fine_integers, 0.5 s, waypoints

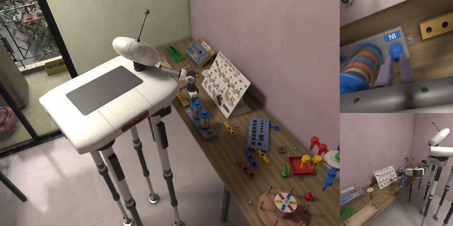R 575 105 99, 1 1 -100, 40 92 1, 14. Base. Camera -323 -890 1334, 41 58 -70, 76 -65 -10
57489,10532,9900,6364,30718,225,1383,0,0,0

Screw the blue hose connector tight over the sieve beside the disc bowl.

57725,10381,9696,9365,29853,126,2780,-10,16,0
